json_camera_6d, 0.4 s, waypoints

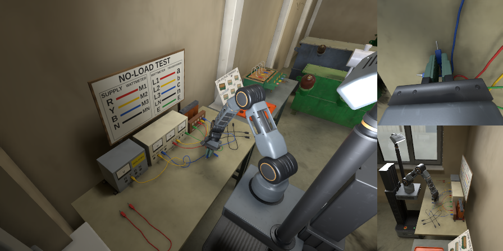R 129 177 1142, -23 91 34, -81 -37 46, 11. Base. Camera 872, 2 -78 -62
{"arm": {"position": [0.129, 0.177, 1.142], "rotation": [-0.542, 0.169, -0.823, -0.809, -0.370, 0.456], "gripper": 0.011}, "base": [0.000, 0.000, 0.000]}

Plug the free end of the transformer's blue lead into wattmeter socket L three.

{"arm": {"position": [0.108, 0.127, 1.114], "rotation": [-0.723, 0.061, -0.688, -0.622, -0.491, 0.610], "gripper": 0.000}, "base": [0.000, 0.000, 0.000]}
